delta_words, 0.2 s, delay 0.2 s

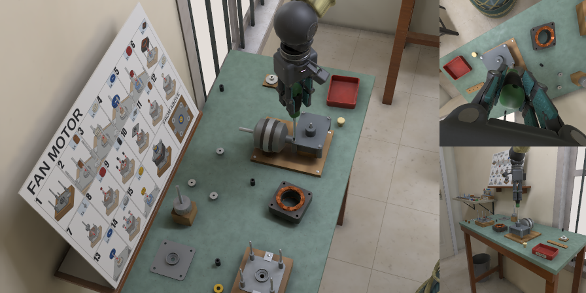R 75 1035 883, 0 100 1, -88 1 -47, 31. Camera 1278, -8 80 59, 100 9 0

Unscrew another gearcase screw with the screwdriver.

R right 2 down 2 away 1 ccw 48 close 11
